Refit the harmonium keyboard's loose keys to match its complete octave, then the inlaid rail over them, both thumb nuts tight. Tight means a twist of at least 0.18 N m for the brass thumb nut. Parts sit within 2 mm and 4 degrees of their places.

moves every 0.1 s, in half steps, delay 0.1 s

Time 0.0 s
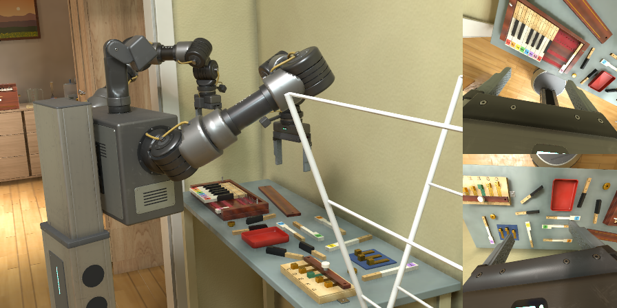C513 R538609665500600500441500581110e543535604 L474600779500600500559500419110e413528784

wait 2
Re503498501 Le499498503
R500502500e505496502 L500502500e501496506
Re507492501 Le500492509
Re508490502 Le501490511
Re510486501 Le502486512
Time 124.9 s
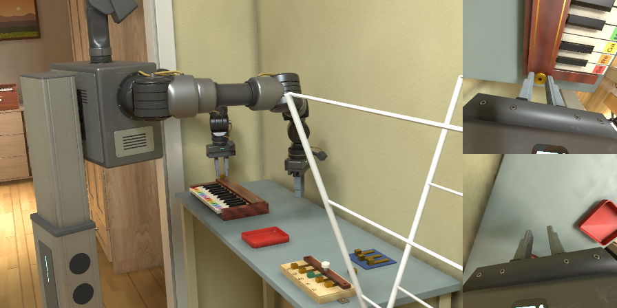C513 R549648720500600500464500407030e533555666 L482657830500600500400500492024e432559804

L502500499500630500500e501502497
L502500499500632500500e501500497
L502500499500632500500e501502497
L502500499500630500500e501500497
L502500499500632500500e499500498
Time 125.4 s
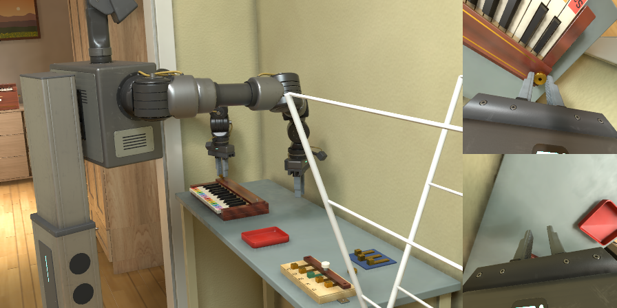C513 R549648720500600500464500407030e533555666 L482657830500600500446500584024e433559804

L500500500500630500500e500498500
L499500498500630500500e499498503
L499500498500630500500e499500503
L499500498500632500500e499500503
L499500498500630500500
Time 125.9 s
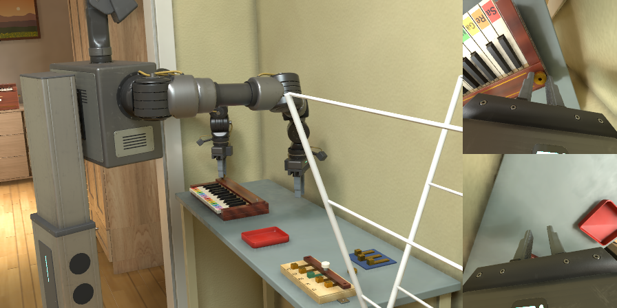C513 R549648720500600500464500407030e533554667 L482657829500600500549500587024e432559804

L499500498500622500515
L500500500500584500508
L500500500500536500500
L500500500500508500500
L498500501500492500500
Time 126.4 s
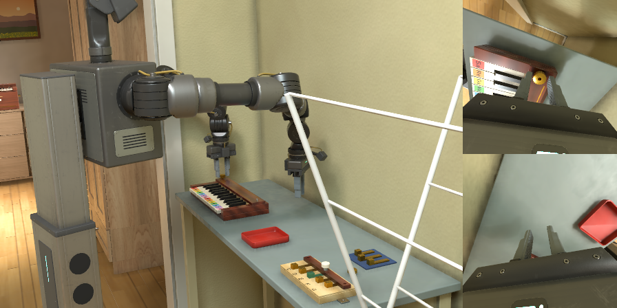C513 R549648720500600500464500407030e533554667 L483657829500600500589500545032e432556804

L498498501500450500500
L497500502500404500500
L498500501500374500500
L499500503500366500500
L500500500500366500500
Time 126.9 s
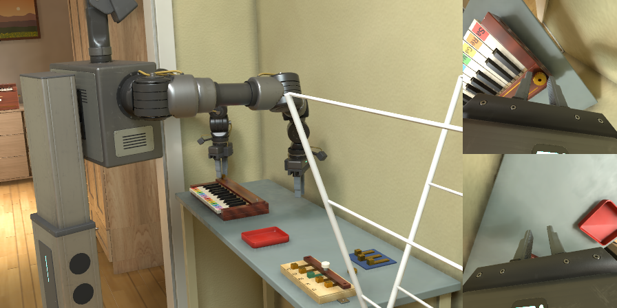C513 R549648720500600500464500407030e533554667 L482657830500600500535500594032e432561804

L500500500500366500500
L499500498500366500500
L500500500500366500500
L500500500500366500500
L500500500500366500500e503512496
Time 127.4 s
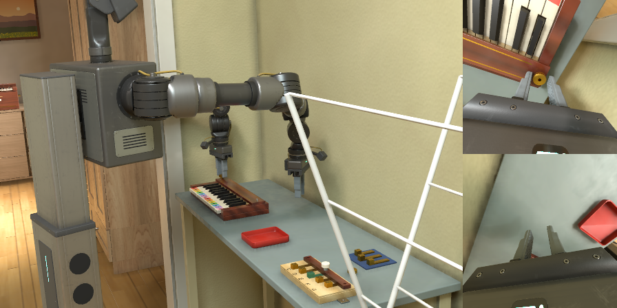C513 R549648720500600500464500407030e533554667 L482657830500600500432500573032e432566803

L499500498500366500500
L499498498500366500500e499500503
L499500498500366500500e501498502
L500500500500366500500
L500500500500366500500e502500499
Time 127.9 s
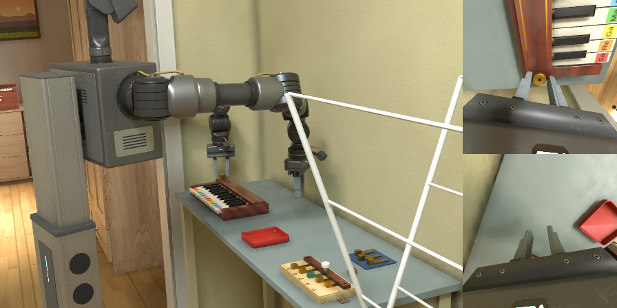C513 R549648720500600500464500407030e533555666 L482657829500600500404500472032e432567803

L500500500500366500500
L500498500500366500500e500496500
L499500498500364500500
L500498500500366500500e500498500
L499502498500366500500e500500500
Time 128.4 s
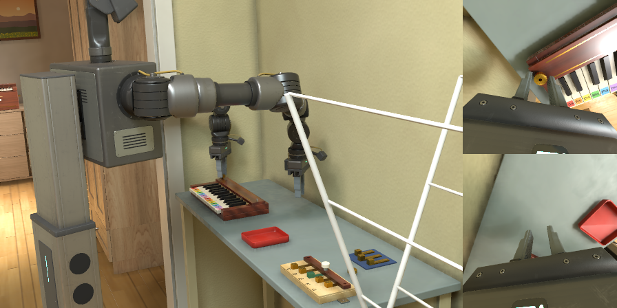C513 R549648720500600500464500407030e533554667 L482657829500600500484500401032e432568803

L500498500500368500500
L499500498500366500500e500498500
L499500498500366500500
L500500500500374500468e500498500
L500500500499414498500
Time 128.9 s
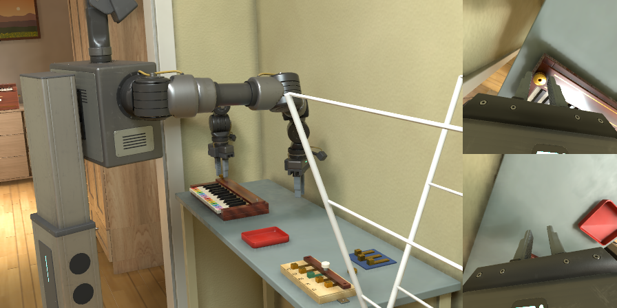C513 R549648720500600500464500407030e533554667 L482657829500600500580500440032e432568803

L498498501500462500500
L500498500
L500498500500508500500
L500498500500550500500
L500498500500596500500
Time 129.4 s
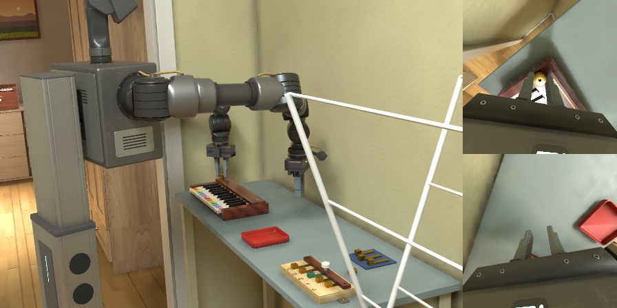C513 R549648720500600500464500407030e533555666 L482657829500600500584500446024e432567803

L500498500500626500500
L500498500500634500500
L500498500500634500500
L500498500500634500500
L500498500500634500500e502470503
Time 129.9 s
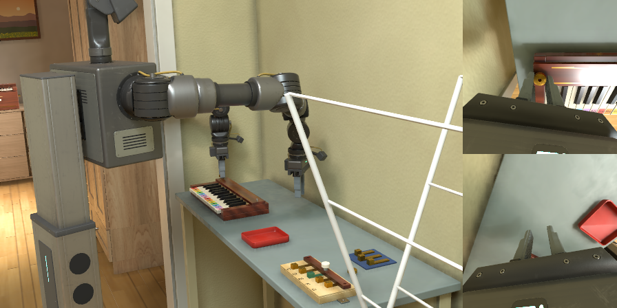C513 R549648720500600500464500407030e533555666 L482657829500600500492500400024e431563804

L500498500500634500500
L500498500500634500500
L500498500500634500500e500492500
L500498500500634500500e497502499
L500498500500634500500e497504499
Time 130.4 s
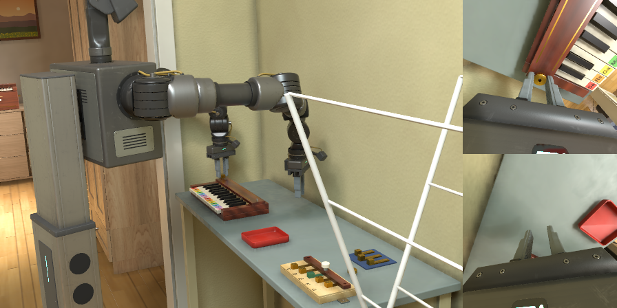C513 R549648720500600500464500407030e533555667 L482657829500600500407500463024e432559804

L500498500500634500500e499502498
L500498500500636500500
L500498500500634500500e499500498
L500498500500636500500e499500498
L500498500500636500500e500504500
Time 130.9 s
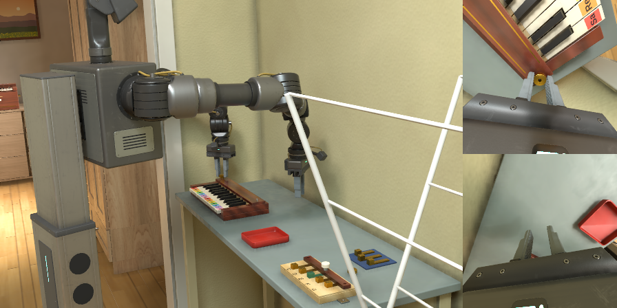C513 R549648720500600500464500407030e533554666 L482657829500600500426500567024e432559804

L500498500500634500500e497498499
L500498500500634500500e500500500
L500498500500634500500e500498500
L500498500500634500500e500498500
L500498500500634500500e498498501
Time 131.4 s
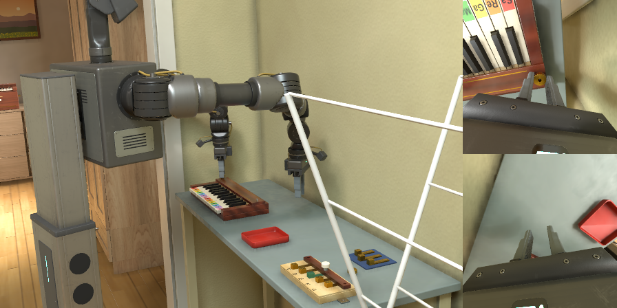C513 R549648721500600500464500407030e533554667 L482657829500600500527500596024e432559804

L500498500500634500500
L500498500500628500515
L500498500500584500508
L500498500500538500500
hold
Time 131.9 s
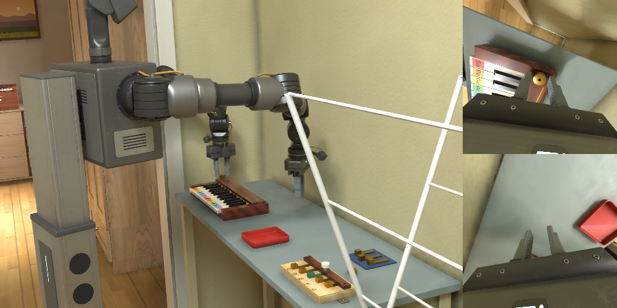C513 R549648720500600500464500407030e533555666 L482657829500600500589500546034e432556804

hold
hold
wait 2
L500500500500450500500
L500500500500402500500
L498502501500368500500
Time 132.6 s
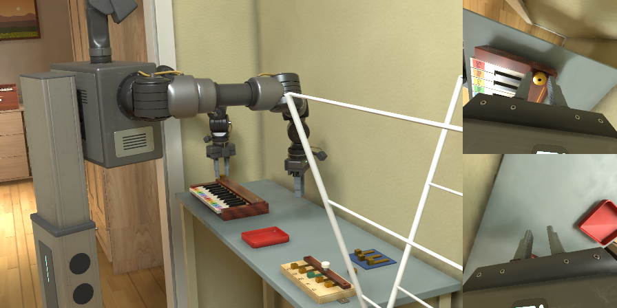C513 R549648720500600500464500407030e533555666 L482657829500600500579500561032e432558804

L498500501500368500500
L499500498500364500500
L502500499500366500500
L499500498500366500500
L500500500500366500500
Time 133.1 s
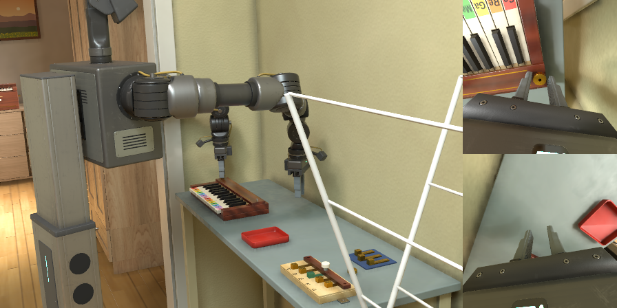C513 R549648720500600500464500407030e533555666 L482657830500600500481500598032e432564804

L500500500500364500500
L500500500500366500500
L499500498500366500500e498504501
L500500500500366500500
L500500500500366500500e498496501
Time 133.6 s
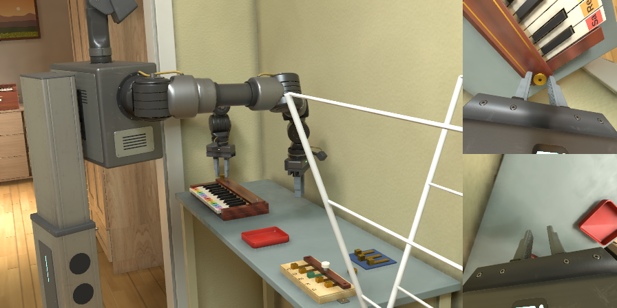C513 R549648720500600500464500407030e533554666 L482657829500600500403500526032e432567803

L499500498500368500500
L500498500501368502500e500496500
L499500498500366500500
L500500500500366500500e500496500
L498498501500366500500
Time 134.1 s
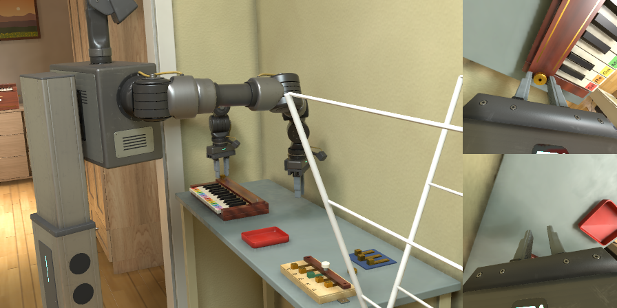C513 R549648720500600500464500407030e533555666 L482657829500600500434500425032e431568803

L500498500500366500500e505494497
L499500498500366500500
L500500500500366500500e500498500
L499500498500366500500e502500499
L500500500500364500500e500496500
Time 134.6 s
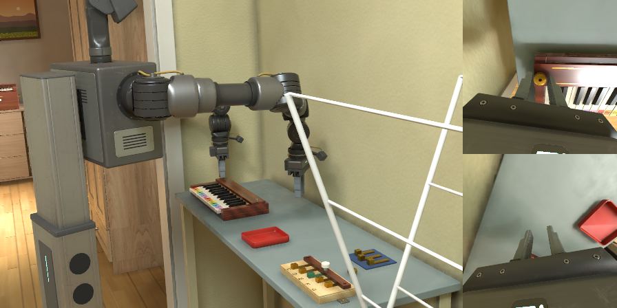C513 R549648720500600500464500407030e533555667 L482657830500600500537500407032e432567803

L500500500500366500500
L500500500500366500500
L499500498500374500468
L500500500500414500500
L498500501
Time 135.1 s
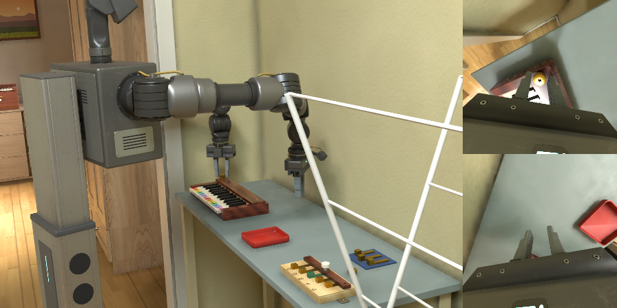C513 R549648720500600500464500407030e533555666 L482657829500600500599500489032e433570801

hold
hold
hold
L499500498500508500500
L499500498500550500500
L500498500500596500500
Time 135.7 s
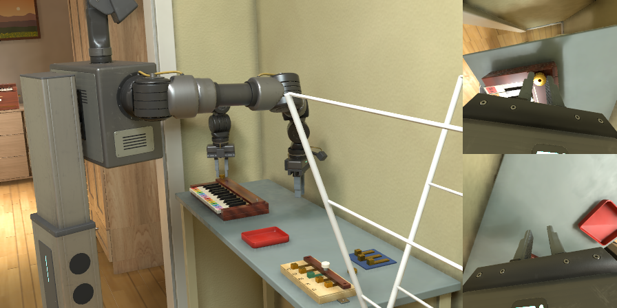C513 R549648720500600500464500407030e533555666 L482657830500600500600500493024e433569802

L500498500500626500500e494478510
L500500500500632500500
L499500498500634500500
L500500500500634500500
L498500501500634500500
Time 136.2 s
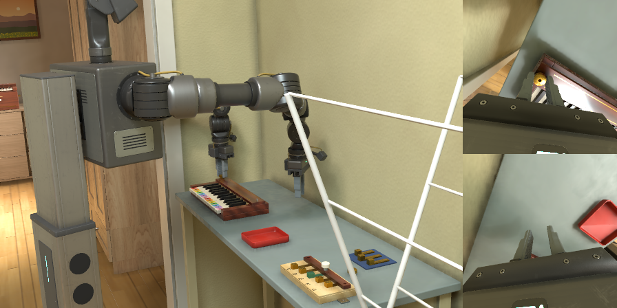C513 R549648720500600500464500407030e533555666 L482657829500600500546500411024e432565804

L498500501500636500500
L498500501500634500500
L498500501501632502500
L498500501501634502500
L497500502501632502500e502488499
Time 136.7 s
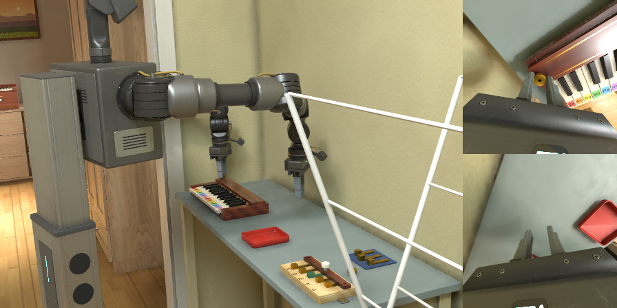C513 R549648720500600500464500407030e533555666 L482657829500600500440500420024e432560804

L497500502500634500500e497496502
L497500502500634500500e498500501
L498500501500634500500e499500498
R498500501 L498500501502632499500e499500503
L499500503502634499500e497502502
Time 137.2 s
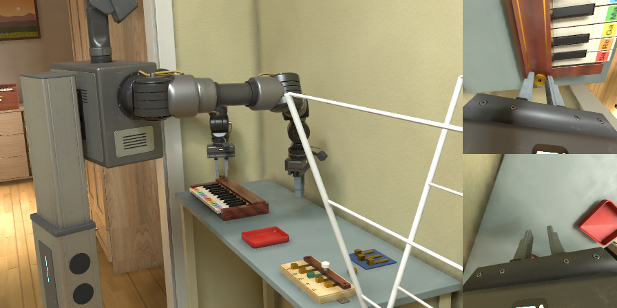C513 R549648720500600500464500407030e533555666 L482657829500600500402500517024e432559804

L499500503500634500500e499500498
L499500503500634500500e501502497
L500500500500636500500e502500499
L500500500500634500500e499500498
L500500500500634500500e502500499
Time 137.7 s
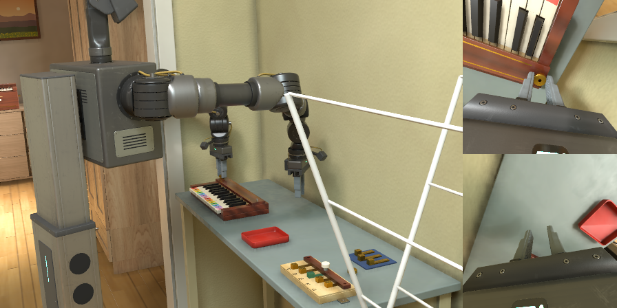C513 R549648721500600500464500407030e533555667 L482657829500600500473500596024e432559804

L500500500500632500500e502502499
L500500500500634500500e502500499
L500500500500634500500
L500500500500626500514
L500500500500584500508
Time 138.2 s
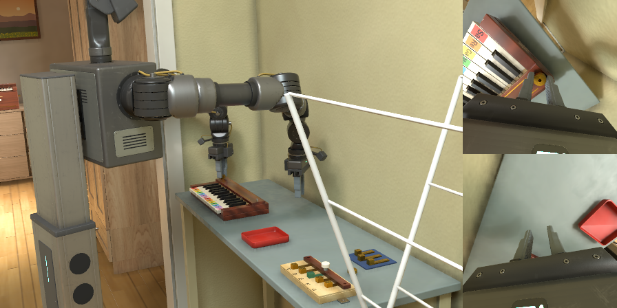C513 R549648721500600500464500407030e533555667 L482657830500600500574500567024e432558804

L500500500500538500500
L500498500
hold
hold
hold
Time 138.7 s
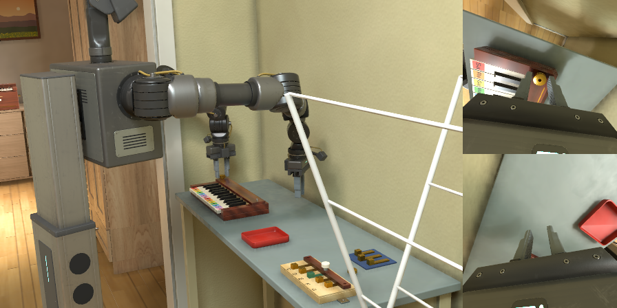C513 R549648721500600500464500407030e533555667 L482657829500600500589500545032e433556804

L500500500500450500500
L500500500500400500500
L500502500500368500500
L500500500500366500500
L500500500500366500500
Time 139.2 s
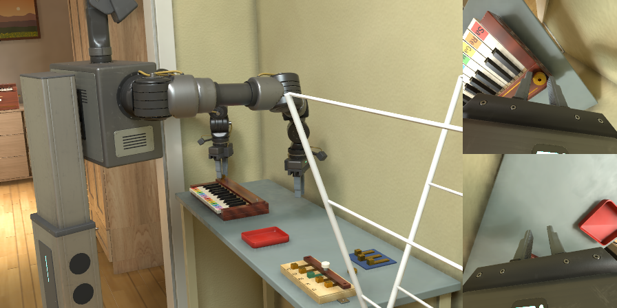C513 R549648721500600500464500407030e533555667 L482657829500600500536500593032e432561804

L500498500500366500500
L500500500500368500500
L500500500500366500500
L499500498500366500500
L499500498500366500500
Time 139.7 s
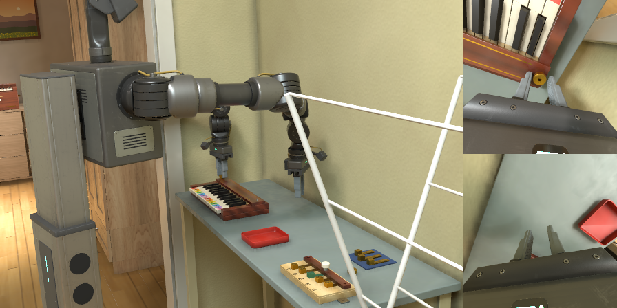C513 R549648721500600500464500407030e533555667 L482657829500600500432500573032e432566803

L498500501500366500500e499510498
L500500500500368500500e502502499
L500500500500366500500
L499500498500364500500e501498502
L499500498500366500500
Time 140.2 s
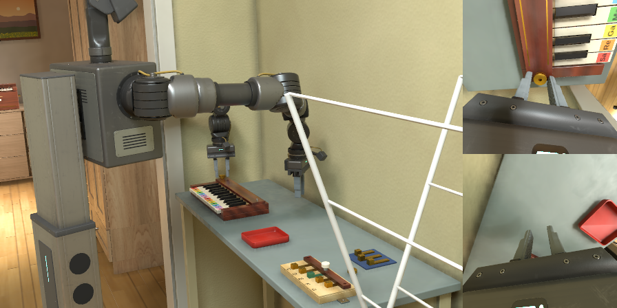C513 R549648721500600500464500407030e533554667 L482657830500600500404500471032e432568803

L500498500500366500500e503496501
R499500498 L500500500500366500500e504500500
L500498500500368500500e504496503
L499498498500366500500e503498501
L499500498500366500500e503500498
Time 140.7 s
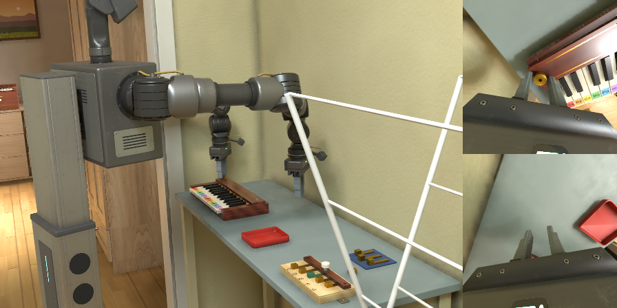C513 R549648720500600500464500407030e533554666 L482657830500600500482500402032e432567803

L499500498500364500500e503500498
R500500500 L500500500500364500500e501500497
L500498500500366500500e502500499
L500500500500366500500
L500500500499366498500
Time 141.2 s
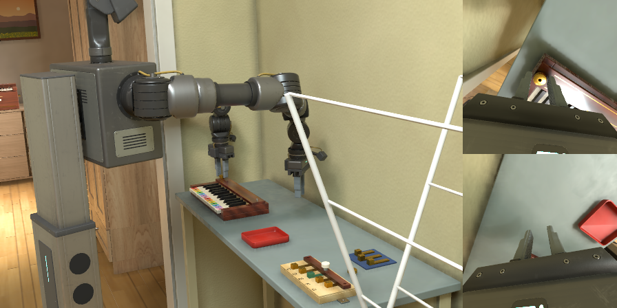C513 R549648720500600500464500407030e533555667 L482657829500600500581501441032e433568802

L498500501499374498468
L498500501500414500500
hold
hold
L499502498500508500500
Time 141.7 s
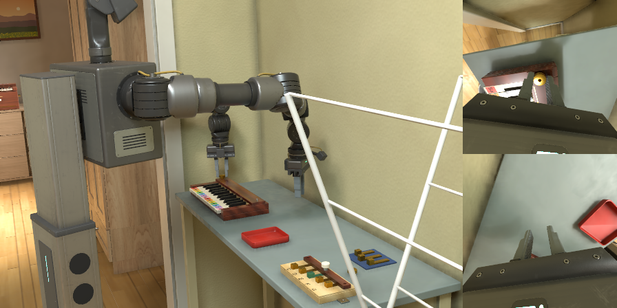C513 R549648720500600500464500407030e533555667 L482657830500600500600500498025e433570801

L499502498500550500500
L500500500500596500500
L500500500500628500500e496476509
L499502498500636500500
L499502498500634500500
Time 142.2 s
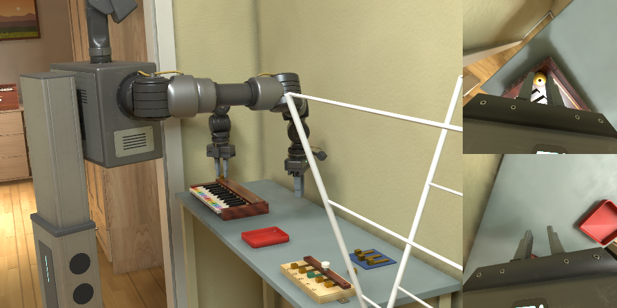C513 R549648720500600500464500407030e533554667 L482657830500600500572500431025e432566803

L497502499501634502500
L497502499501634502500
L498502501501634502500
L498500501501634502500
L497502502501632502500
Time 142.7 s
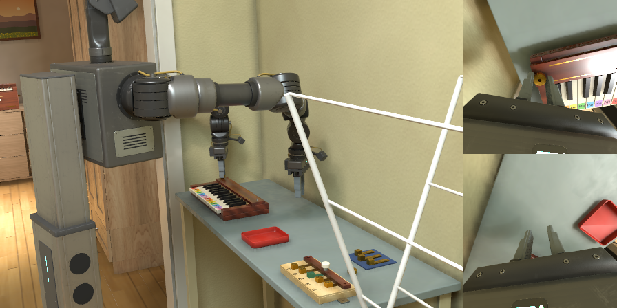C513 R549648720500600500464500407030e533555667 L482657829500600500470500405025e432562804

L497502502500634500500
L497502502500634500500e499490503
R499500503 L497502502500636500500e498500501
L497502502502632499500e497504504
L497502504502634499500e499502503
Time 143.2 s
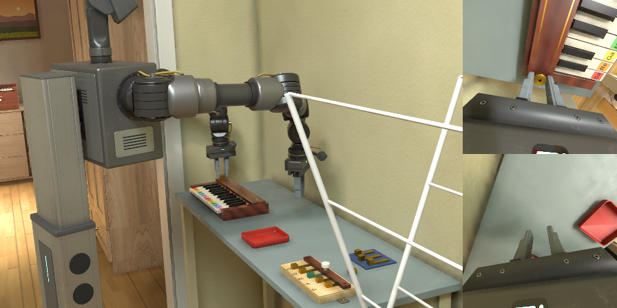C513 R549648721500600500464500407030e533554667 L482657829500600500401500485025e432559804

L499502503502634499500e501500502
L499500503502634499500e499502503
R500498500 L499500503502634499500
L501500502500632500500e503502496
L501502502500634500500e502504495
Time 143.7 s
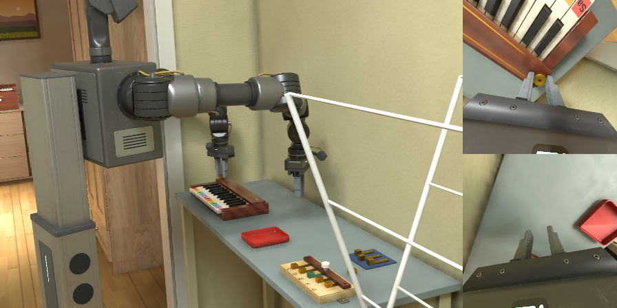C513 R549648721500600500464500407030e533554667 L482657829500600500442500582025e432559805

L501500502500634500500e503506496
L501500502502636499500e499500503
R500500500 L500500500500634500500e499500498
L500500500500634500500e499500498
L500500500500632500500e503500498
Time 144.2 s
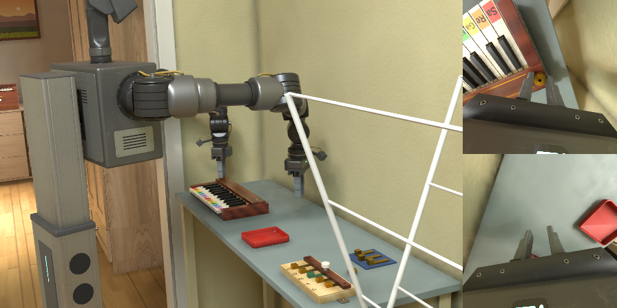C513 R549648721500600500464500407030e533554667 L482657829500600500547500588025e432559804

L500500500500626500514
L500500500500586500507
L500500500500540500500
L500500500
hold
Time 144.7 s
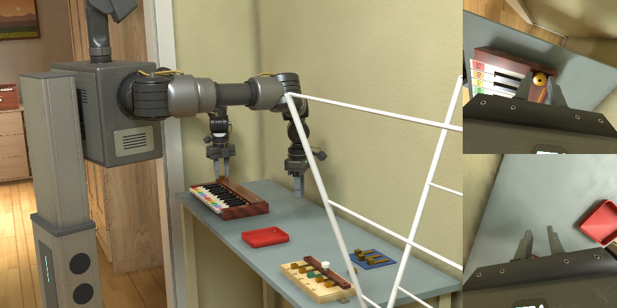C513 R549648721500600500464500407030e533555667 L482657829500600500589500545032e432558804

hold
L500500500500450500500
L500500500500400500500
L500500500500368500500
L500500500500366500500
L500500500500366500500
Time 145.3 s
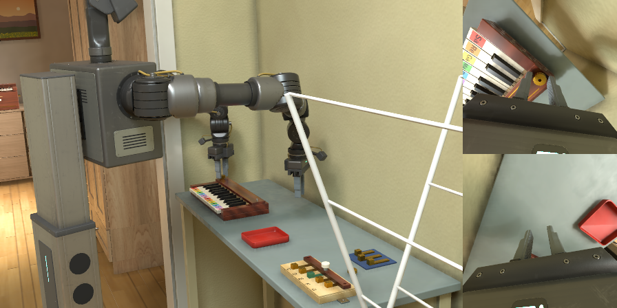C513 R549648721500600500464500407030e533554667 L482657830500600500545500589032e432562804

L499500498500366500500
L499500498500366500500
L500500500500366500500
L500500500500368500500
L500500500501366502500e502508495
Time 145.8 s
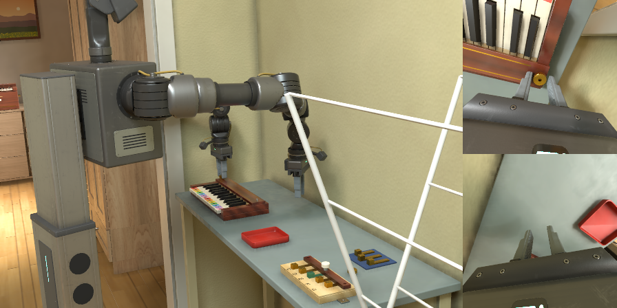C513 R549648721500600500464500407030e533554667 L482658830500600500441501580032e432567803

L499500498501364502500
L500498500500366500500e501498502
L500498500500366500500
L498500501500366500500e500496500
L499502498500366500500
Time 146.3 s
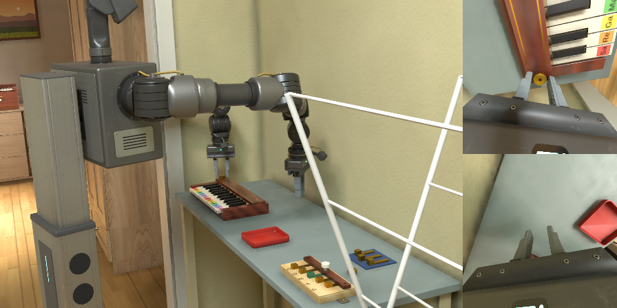C513 R549648721500600500464500407030e533555667 L482657830500600500402500482032e432568802

L500498500500368500500e499496503
L499500498500366500500e503500501
L499500498500366500500e501496502
L499500498500364500500e501498502
L500498500500366500500
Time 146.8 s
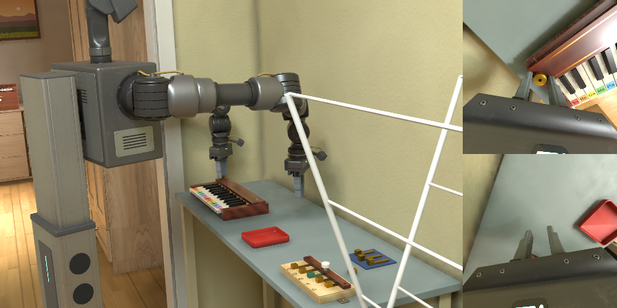C513 R549648721500600500464500407030e533554667 L482658829500600500472500404032e432568803

L500498500500366500500e502500499
L500500500500366500500e499500498
L498500501500364500500
L500500500500366500500e501502497
L499500498500368500500
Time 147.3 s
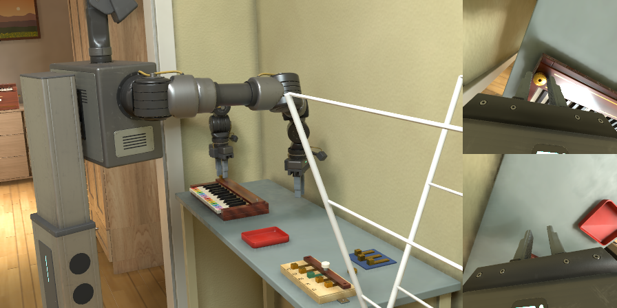C513 R549648720500600500464500407030e533555667 L482657830500600500575500433032e432569802

L500498500500376500468
L497500499500416500500
L500500500
L500500500500492500500
hold
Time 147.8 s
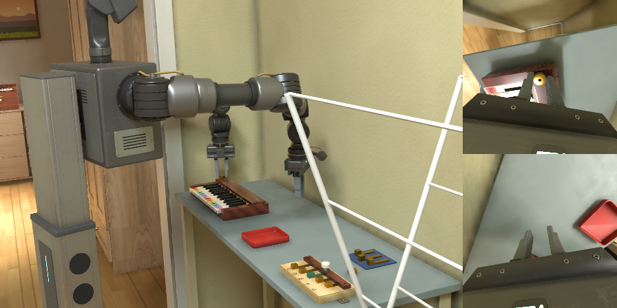C513 R549648721500600500464500407030e533555667 L482657829500600500600500497025e433570801

hold
L500500500500546500500
L500500500500592500500
L500500500500622500500
L500500500500622500500e496480509
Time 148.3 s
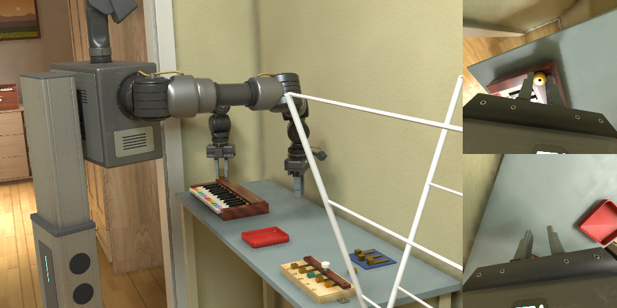C513 R549648721500600500464500407030e533555667 L482657829500600500592500461025e432568802

L500500500500624500500
L500500500500624500500
L500500500500622500500
L500500500500624500500
L500500500500622500500
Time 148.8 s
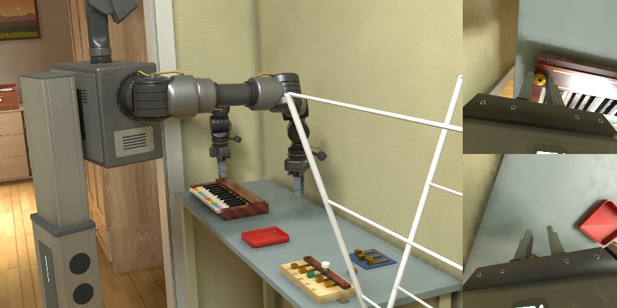C513 R549648720500600500464500407030e533555667 L482657829500600500515500401025e432564804

L500500500500624500500e504472503
L498500501500622500500
L498500501501624502500e503488498
L498500501501624502500e501502497
L498500501500620500500
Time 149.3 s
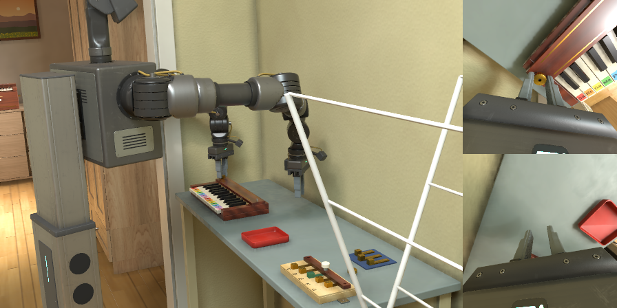C513 R549648720500600500464500407030e533555667 L482657829500600500423500437025e432560804

L500500500500608500500e497498499
L500500500500596500500
L500500500500586500500e502504499
L500500500500584500500
L500500500500584500500e498506501
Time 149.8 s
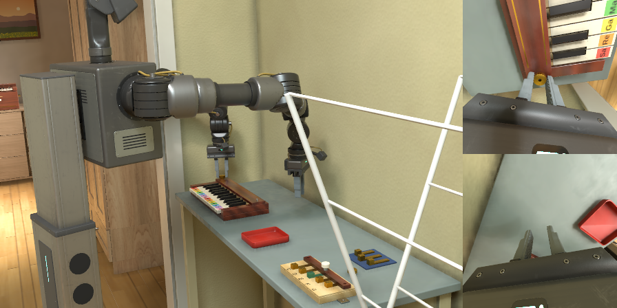C513 R549648720500600500464500407030e533554667 L482657829500600500401500515024e432559804

L500500500500584500500
L500500500500584500500e498504501
L500500500500584500500
L500500500500584500500e497504499
L500500500500586500500
